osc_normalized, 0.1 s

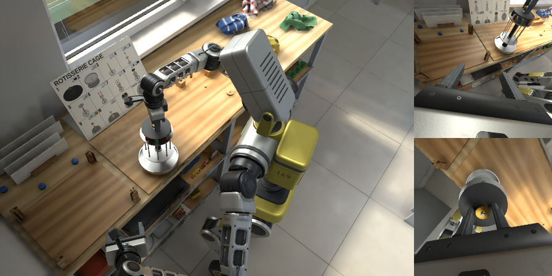R 432 69 263, 0 0 -100, 70 -71 0, 40. L 312 460 252, 53 -62 -57, -76 -65 0, 80. Base. Camera -11 722 1276, 20 -55 -81, -90 -42 7

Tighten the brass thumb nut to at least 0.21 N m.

[0.000, 0.000, 0.000, 0.001, 0.001, 0.006, 0.28, 0.000, 0.000, 0.000, 0.000, 0.000, 0.000, -0.45, 0.000, 0.000, 0.000]
